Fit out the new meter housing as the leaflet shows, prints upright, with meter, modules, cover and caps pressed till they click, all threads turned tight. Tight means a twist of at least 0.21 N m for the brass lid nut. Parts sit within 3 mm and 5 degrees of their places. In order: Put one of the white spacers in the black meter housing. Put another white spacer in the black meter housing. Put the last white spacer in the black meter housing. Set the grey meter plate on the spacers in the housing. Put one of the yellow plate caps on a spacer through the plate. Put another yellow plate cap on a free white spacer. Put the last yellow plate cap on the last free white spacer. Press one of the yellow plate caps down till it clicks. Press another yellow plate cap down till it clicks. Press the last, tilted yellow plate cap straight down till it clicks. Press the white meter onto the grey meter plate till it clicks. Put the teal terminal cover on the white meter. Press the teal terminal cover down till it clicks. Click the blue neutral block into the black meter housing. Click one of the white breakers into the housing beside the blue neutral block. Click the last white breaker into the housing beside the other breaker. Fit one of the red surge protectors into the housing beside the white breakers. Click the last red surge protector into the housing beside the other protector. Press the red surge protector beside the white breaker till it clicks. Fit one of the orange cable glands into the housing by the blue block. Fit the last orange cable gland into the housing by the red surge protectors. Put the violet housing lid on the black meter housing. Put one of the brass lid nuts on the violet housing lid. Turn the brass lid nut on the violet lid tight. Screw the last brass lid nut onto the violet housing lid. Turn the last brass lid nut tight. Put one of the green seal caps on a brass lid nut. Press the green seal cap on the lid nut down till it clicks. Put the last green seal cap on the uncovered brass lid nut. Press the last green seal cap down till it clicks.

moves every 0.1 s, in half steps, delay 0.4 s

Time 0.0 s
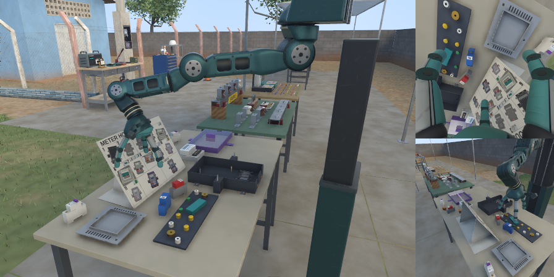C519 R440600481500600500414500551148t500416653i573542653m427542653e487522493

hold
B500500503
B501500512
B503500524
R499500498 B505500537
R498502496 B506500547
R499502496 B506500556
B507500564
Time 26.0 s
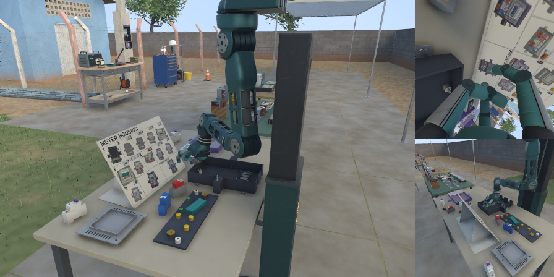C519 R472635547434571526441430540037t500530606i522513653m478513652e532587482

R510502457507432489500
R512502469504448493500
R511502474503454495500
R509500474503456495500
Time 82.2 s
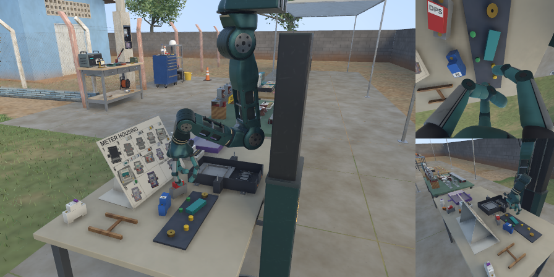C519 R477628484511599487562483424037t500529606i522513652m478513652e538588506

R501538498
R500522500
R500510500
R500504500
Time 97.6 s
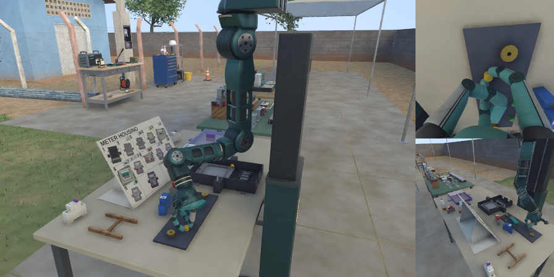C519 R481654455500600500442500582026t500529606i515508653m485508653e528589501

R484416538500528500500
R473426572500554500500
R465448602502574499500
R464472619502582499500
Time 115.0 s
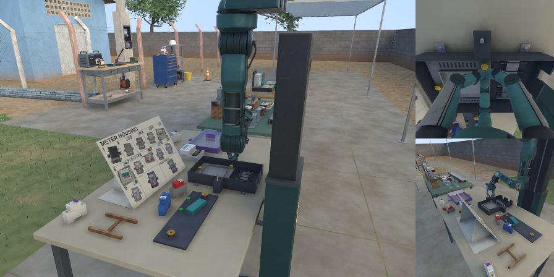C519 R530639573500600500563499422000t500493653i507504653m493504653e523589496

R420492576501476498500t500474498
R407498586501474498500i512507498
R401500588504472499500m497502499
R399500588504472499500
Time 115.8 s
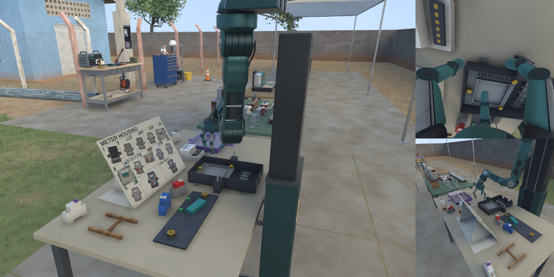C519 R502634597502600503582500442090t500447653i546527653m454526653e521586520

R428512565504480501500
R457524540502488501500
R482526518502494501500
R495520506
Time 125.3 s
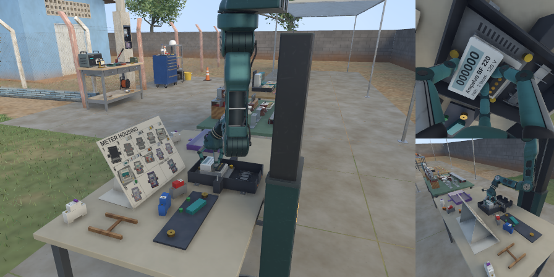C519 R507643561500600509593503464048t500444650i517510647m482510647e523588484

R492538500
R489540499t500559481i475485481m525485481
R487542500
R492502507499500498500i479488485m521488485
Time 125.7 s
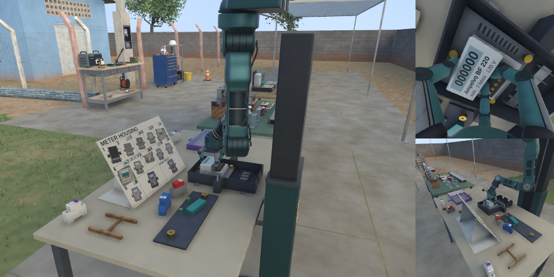C519 R508644561499599510594504465045t500442649i515509645m485508645e523588484

R492502507
Ri478487483m522487483
hold
R490504507
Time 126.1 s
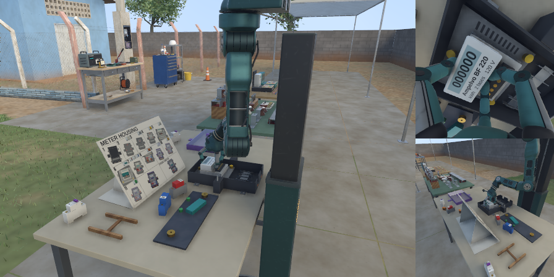C519 R508645561498599510593506465042t500440649i512507644m488507644e523588483

hold
hold
R492504507
R493502504
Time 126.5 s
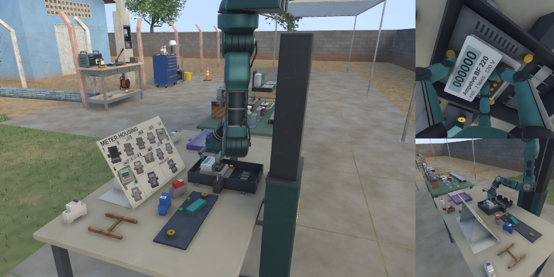C519 R508645561499599510593505464041t500440649i511507644m488507644e523588483

R495502504
R497502503
hold
R498498501
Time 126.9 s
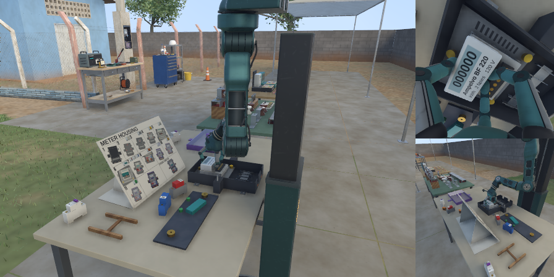C519 R508645561499599510593504464041t500440649i511507644m488507644e523588483

hold
hold
hold
R500498500
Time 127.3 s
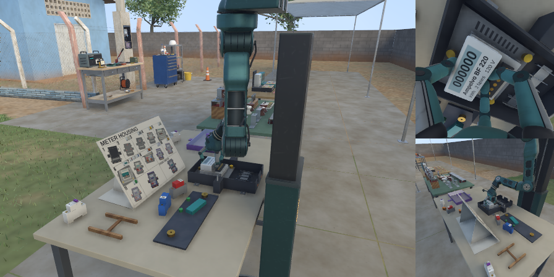C519 R508645561499599510593504465041t500440649i511507645m489507645e522588483

hold
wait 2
R500500500t500555485i480488483m520488483
Rt500527498i490494493m510494493
Rt500499500i500500501m500500501
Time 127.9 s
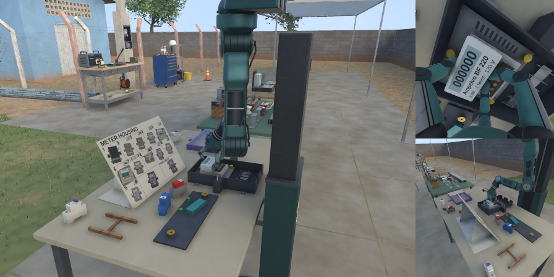C519 R508645561500599510593504465041t500440649i511507645m489507645e522588483

Ri501501500m499501500
Rt500499499i502501500m498501500
Rt500499500i502501500m498501500
Rt500497500i504502501m496502501
Rt500494502i520512505m480512505
Rt500495502i533519506m466519506
Rt500499502i532518505m458524505
Rt500504502i530517503m458524502
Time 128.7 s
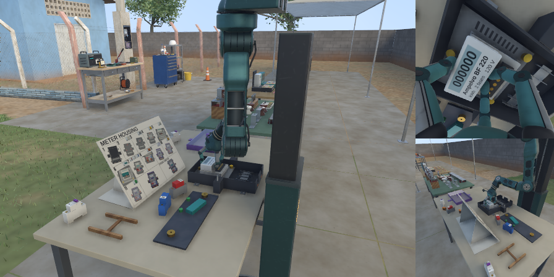C519 R508645561500599510593504465047t500436649i514508645m487508645e523588483

Rt500506501i526515501m459524500
Rt500506501i523514501m460523499
R508500483t500505501i503502501m460523498
R500484477t500505500i492495501m459524496
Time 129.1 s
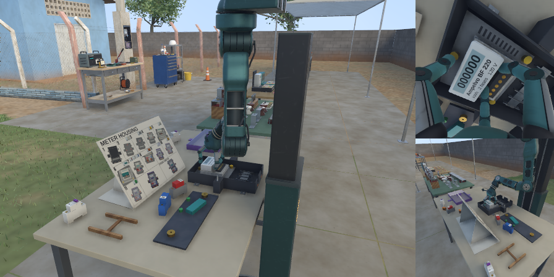C519 R507643563499599511593505465082t500433651i537522650m468519649e523588484

R475464464495484497500t500505500i489494501m459524494
R446446451494462495500t500505500i492496500
R439448462498452499500t500504500m505497501
R451468475498450499500t500504500m525486505
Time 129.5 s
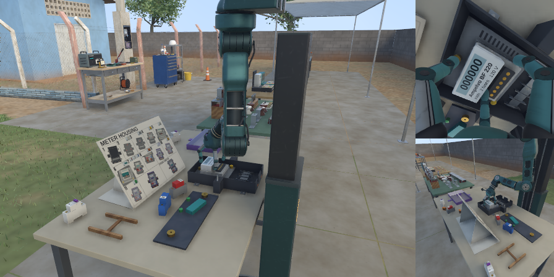C519 R506642563499599511593505463098t500440653i554531652m457525652e523588483

R469484488498464499500m528484505
R487494498m518489502
hold
hold
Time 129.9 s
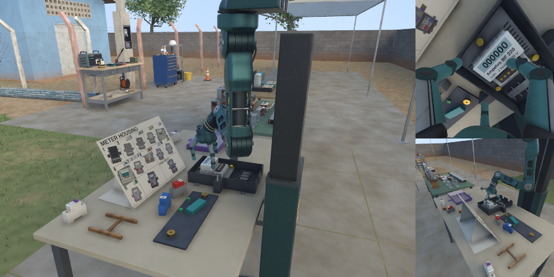C519 R495632554499600508600502494106t500445652i546527652m435537650e526588485

hold
hold
B498500500
B488500500
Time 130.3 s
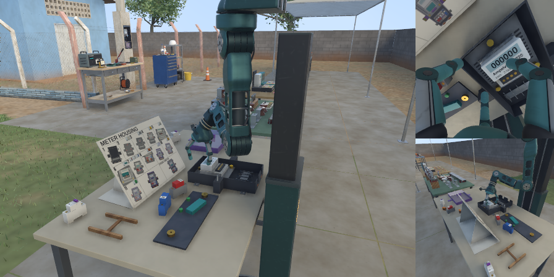C519 R494631554498600508600502500091t500447652i546527652m453527652e526588486

R500500500500498500500 B474500500
B464500501
B467500502
B480500502
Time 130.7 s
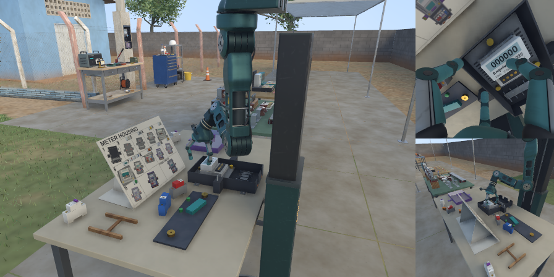C519 R495631554499600507600501500091t500447652i546527652m453527652e527588486

R496502501
hold
hold
hold
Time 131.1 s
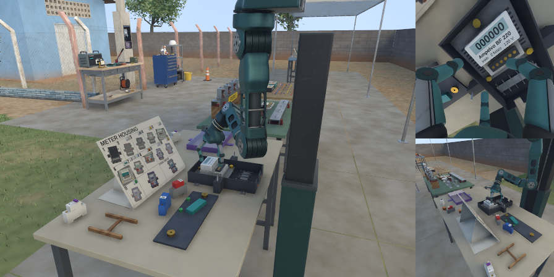C519 R509630547497600508600503501091t500447652i546527652m453527652e539588481

hold
hold
hold
hold
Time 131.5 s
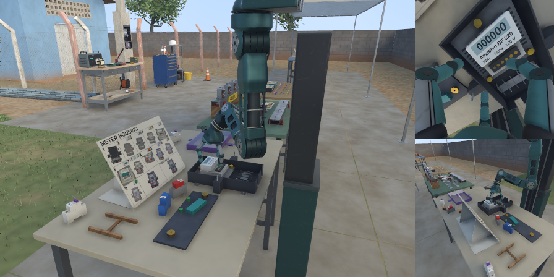C519 R505632549499600507600501501091t500447652i546527652m453527652e539588481

hold
R496502499500498500500t500499500i501500500
R495500483500488500500t500494500i505503500m495503500
R488500466498474501500t500488500i510506500m490506500
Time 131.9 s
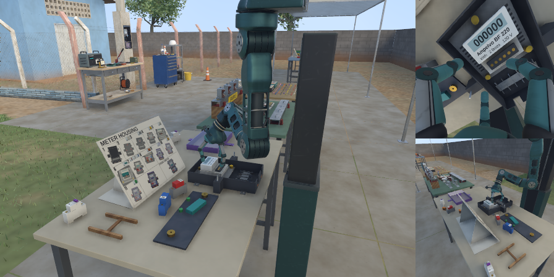C519 R507631548498600508600502501091t500447652i546527652m453527652e539588481

R475500445498456499500t500487500i512507500m488507500
R461502426498440499500
R451504410496428499500
R448504401495422497500
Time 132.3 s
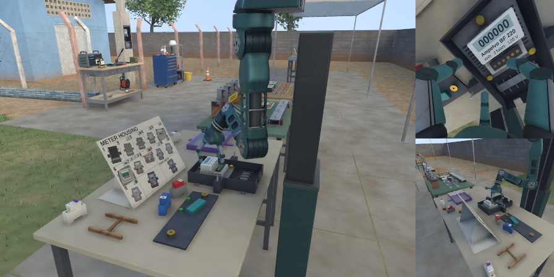C519 R505631545498600507599502510100t500441652i550529652m450529652e540588480

R450504400497420497500
R452504402495420497500
R453508405495424497500
R452516410497428497500
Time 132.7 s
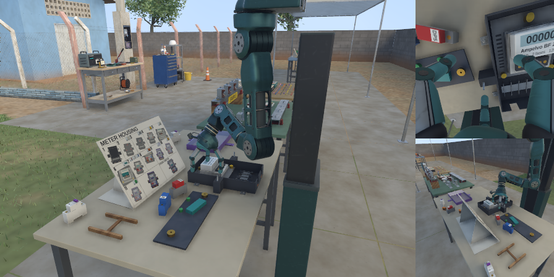C519 R496632526497600503582500558119t500432652i559534652m441534652e545588479

R454538416497432497500
R459556426497442497500
R476556455498464499500
R490546482498486501500
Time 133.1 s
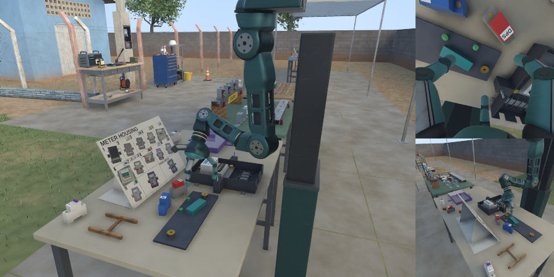C519 R486634505499600501537499593119t500432652i559534652m441534652e547588486

R497532497
R500518500
R500510500
hold
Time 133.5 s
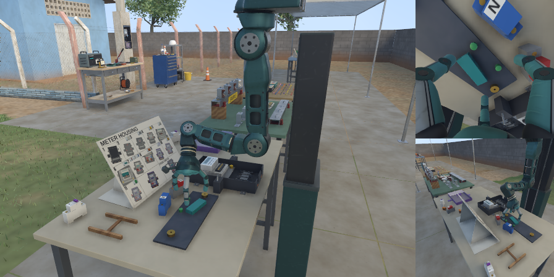C519 R480645494501600500508500600119t500432652i559534652m441534652e544589490

R498502501
hold
hold
hold
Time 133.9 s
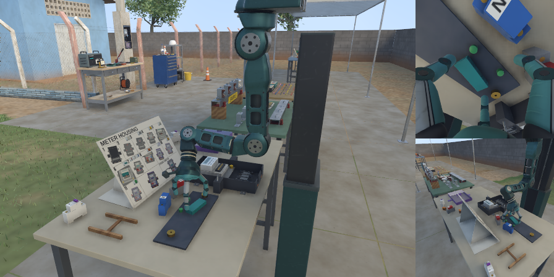C519 R480648494501600500509500600119t500432652i559534652m441534652e544589490

R502504499501498502500
R504508499
R504514499
R500518500
R500520500
R500520500
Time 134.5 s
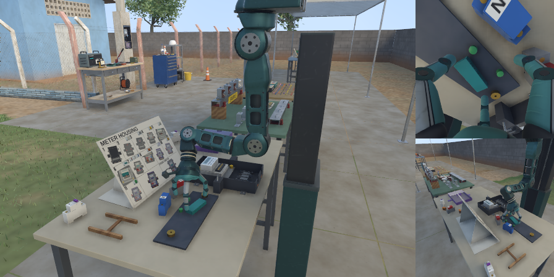C519 R480649494500600500508500600119t500432652i559534652m441534652e544589490

R500514500
R498506501
hold
hold
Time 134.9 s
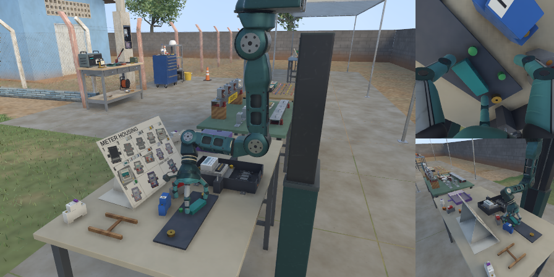C519 R481653494500600500508500600119t500432652i559534652m441534652e544589490

hold
Rt500509500i495497500m505497500
Ri490494500m510494500
Rt500509500i489494500m511494500
Rt500499500i499499500m501499500
Rt500505501i493496501m509495501
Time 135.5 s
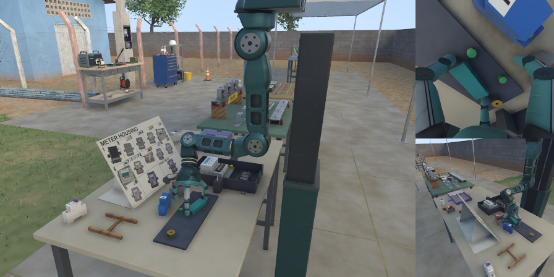C519 R481654494500600500508500600119t500432652i559534652m441534652e544589490

Rt500515500i483490499m519489499
Rt500521499i475486497m526485497
hold
R503492503500504500500t500528496i483490495m531482494
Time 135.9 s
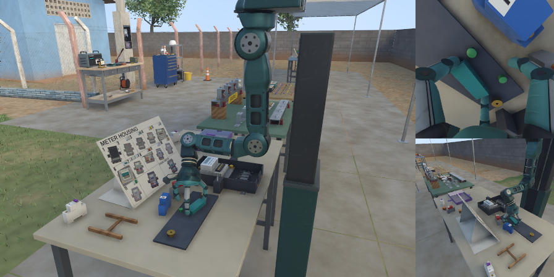C519 R481654494500600500508500600104t500438653i551529652m447531652e544589490

R505476511502512499500t500522498i496498499m524485497
R512464528504530499500t500517499i506503502m519488498
R525458549507552496500t500513499i513507503m515490499
R534454567508570493500t500510500i514508503m512492500
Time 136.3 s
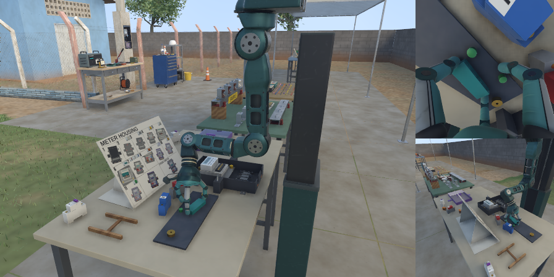C519 R481654494500600500508500600084t500440653i528516650m449529653e544589490

R538450578510582491500t500509500i511506502m511493500
R540448584509588489500t500507500i508505501m509493500
R540448586509590489500m510493500
R535454575507580489500t500511499i498499499m514491499
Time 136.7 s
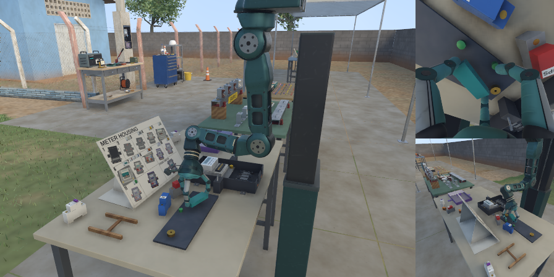C519 R485646502502600503536496593087t500441652i532518651m448530652e549588486

R528464559503562491500t500517499i490494498m521487498
R517478537502536493500t500524497i482490495m529482495
R507492517501514496500t500522498i486492497m527483496
Rt500517499i498499500m522486498
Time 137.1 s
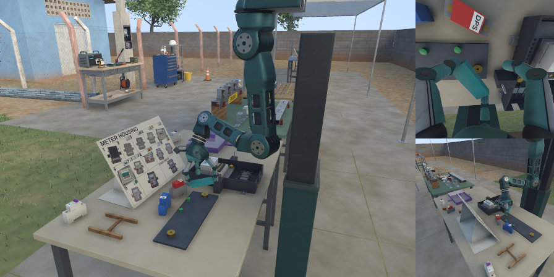C519 R493635520512599504585488552095t500441652i541524653m448530653e547588482

R500500500502500499500t500513500i508505503m517489499
Rt500510500i512507503m514490499
Rt500509500i511506502m511492500
Rt500507500i509505501m509493500 B504500500
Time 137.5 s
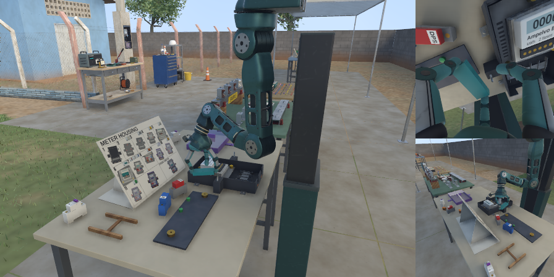C519 R497631527517599501594484531082t500442652i526515649m448530652e545588483

Rt500506500i507504500m508494500 B516500500
Rt500508500i503502500m510493500 B530500499
Rt500512500i496498499m515490499 B536500499
Rt500518499i487493498m522485498 B531500499
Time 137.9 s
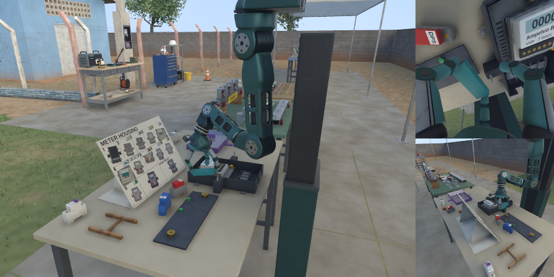C519 R496631527517599502594483531092t500441652i538522652m448530652e544588483

Rt500525498i480489496m530481495 B516500499
Rt500522498i487492497m527483496
Rt500517499i499500500m521486498
Rt500513500i509505503m517488499
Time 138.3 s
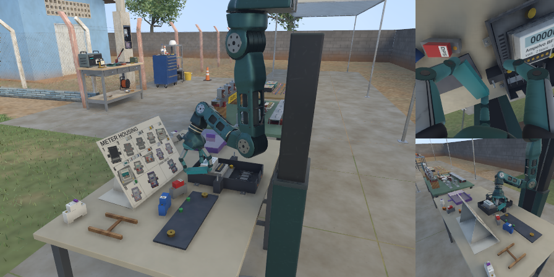C519 R485631532517599502594483531094t500441652i540523652m448530652e532588488

Rt500510500i513507503m513490500
Rt500508500i511507502m511492500
Rt500507500i509505501m509493500
Rm509493500
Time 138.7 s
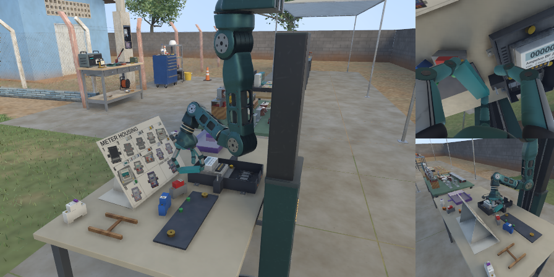C519 R484630532517599502594484530083t500442652i527516650m448530652e531588488

Rt500510500i500500499m512491500
Rt500515499i492496498m519487498
R502500499500502500500t500522498i484491496m527483496
R506500507500512500500t500523498i485491497m528482496
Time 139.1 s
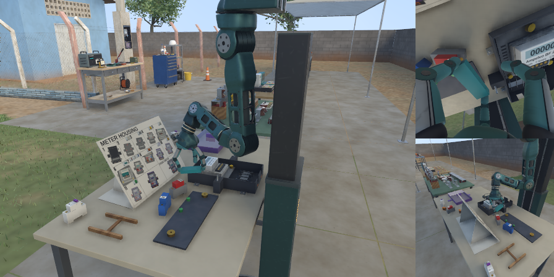C519 R482631533517599502594483530094t500441652i540523652m448530652e531588488

R517500514501526502500t500518498i494497499m523485497
R535500521501544504500t500514499i505503502m518488499
R552500528500560506500t500511500i511506503m514490500
R564500533502572508500t500509500i512507503m512491500
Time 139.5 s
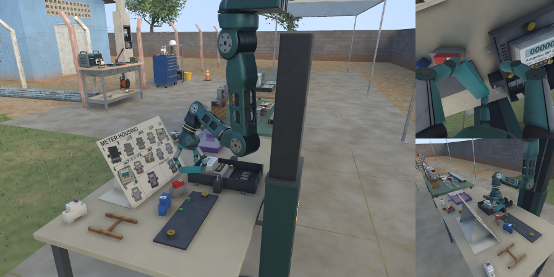C519 R484631532517599502594483529086t500442652i531518650m448530652e531588488

R569500536504580507500t500507500i510506501m510492500
R570500540506586507500t500507500i507504500m509493500
R570500540506586505500i503502500m510492500
R570500540507586504500t500511500i497498500m514490500
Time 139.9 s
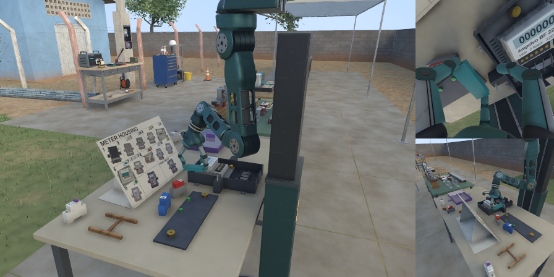C519 R492631538512599496599487493089t500441652i534519652m448530652e531587480

R572500539509584502500t500517499i489494498m521486498
R572508539509584502500t500524498i481489496m529481495
R569518536508582500500t500522498i487492497m526483496
R549530525508558498500t500517499i498499500m521486498
